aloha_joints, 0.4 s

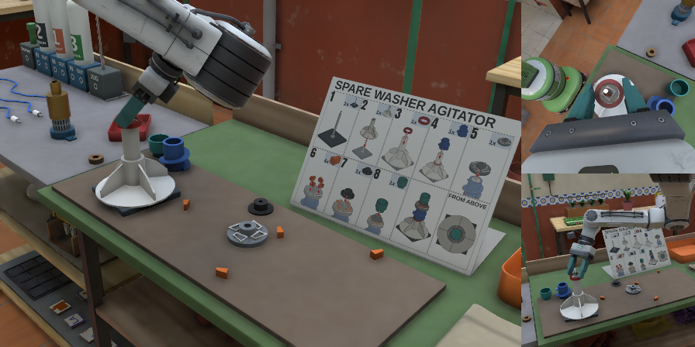R joints 47 56 -103 116 88 -73 119, 661 204 194, -40 50 -77, 78 62 0, 50. Torso joints 616. Base. Camera 39 -763 635, 64 62 -46, 69 -72 1
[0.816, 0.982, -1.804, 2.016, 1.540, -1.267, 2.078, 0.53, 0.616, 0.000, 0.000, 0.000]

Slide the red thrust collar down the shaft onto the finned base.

[0.811, 0.966, -1.839, 1.971, 1.524, -1.237, 2.039, 0.43, 0.614, 0.000, 0.000, 0.000]
